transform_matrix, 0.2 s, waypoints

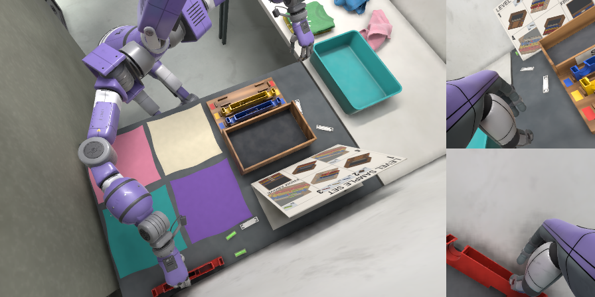R 737 -564 69, 34 -18 -92, 81 -45 39, 9, tips 15 29 123, 16 64 124, 6 43 73, -10 40 65. L 569 363 133, 8 -3 -100, -95 31 -8, 30, tips 15 -24 124, 21 -70 125, 5 -69 126, -12 -69 122. Base. Camera 717 -390 933, -16 27 -95, 79 61 4
right matrix: 0.482 0.808 0.339 0.737 0.876 -0.447 -0.182 -0.564 0.005 0.385 -0.923 0.069; gripper: 0.009; thumb: 0.015 0.029 0.123; index: 0.016 0.064 0.124; middle: 0.006 0.043 0.073; ring: -0.010 0.040 0.065
left matrix: -0.316 -0.946 0.079 0.569 -0.949 0.314 -0.029 0.363 0.003 -0.084 -0.996 0.133; gripper: 0.030; thumb: 0.015 -0.024 0.124; index: 0.021 -0.070 0.125; middle: 0.005 -0.069 0.126; ring: -0.012 -0.069 0.122
base: 0.000 0.000 0.000

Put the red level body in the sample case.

right matrix: 0.490 0.815 0.310 0.744 0.872 -0.460 -0.169 -0.567 0.005 0.353 -0.936 0.057; gripper: 0.018; thumb: 0.015 0.024 0.125; index: 0.016 0.070 0.125; middle: 0.006 0.044 0.074; ring: -0.010 0.040 0.066
left matrix: -0.316 -0.946 0.079 0.569 -0.949 0.314 -0.029 0.363 0.003 -0.084 -0.996 0.132
